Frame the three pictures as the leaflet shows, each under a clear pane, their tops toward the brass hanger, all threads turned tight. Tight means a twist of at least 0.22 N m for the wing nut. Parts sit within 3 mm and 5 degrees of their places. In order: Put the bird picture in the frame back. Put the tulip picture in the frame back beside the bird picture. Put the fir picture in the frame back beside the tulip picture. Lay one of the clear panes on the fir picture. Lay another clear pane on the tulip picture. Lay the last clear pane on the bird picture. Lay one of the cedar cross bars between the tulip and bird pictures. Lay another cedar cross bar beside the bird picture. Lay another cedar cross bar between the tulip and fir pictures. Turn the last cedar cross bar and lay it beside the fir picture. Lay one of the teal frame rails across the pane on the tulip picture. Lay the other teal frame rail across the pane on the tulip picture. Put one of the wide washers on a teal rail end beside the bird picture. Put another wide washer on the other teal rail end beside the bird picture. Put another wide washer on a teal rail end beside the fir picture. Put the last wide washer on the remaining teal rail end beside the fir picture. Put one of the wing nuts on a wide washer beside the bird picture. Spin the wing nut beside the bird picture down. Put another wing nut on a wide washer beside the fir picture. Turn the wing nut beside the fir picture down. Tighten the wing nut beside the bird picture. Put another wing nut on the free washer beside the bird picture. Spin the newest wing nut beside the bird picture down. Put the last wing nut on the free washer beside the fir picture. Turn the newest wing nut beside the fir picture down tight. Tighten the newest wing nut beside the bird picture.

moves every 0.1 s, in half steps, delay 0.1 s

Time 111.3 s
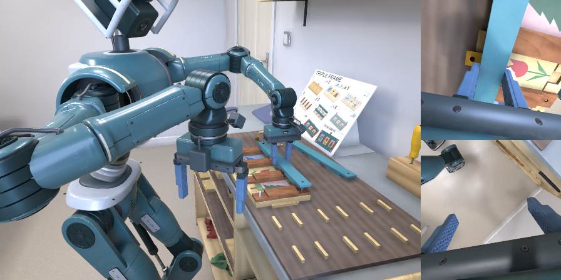C522 R496587380499600500589501455110e438547335 L552619488500600500402500479036e523542554

L501506499
L500512500
L500516500
L500516500
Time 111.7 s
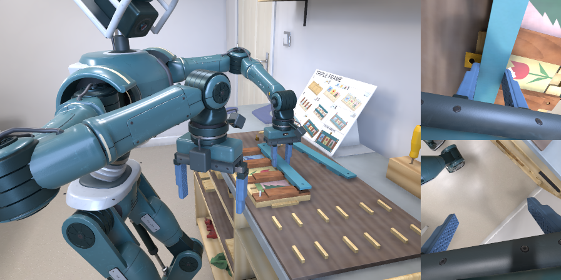C522 R496587380499600500589501455110e438547335 L552622488500600500402500479036e523543554

L500514500
L499510501
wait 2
L499506501
L499504501
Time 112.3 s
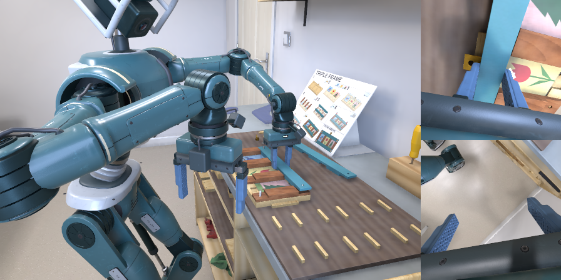C522 R496587380499600500589501455110e438547335 L552623488500600499402500479036e523544554

L499502501
hold
L500502503
hold
L500504503
L500506503
L499506501
L499508501
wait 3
L500506500
L499502501
hold
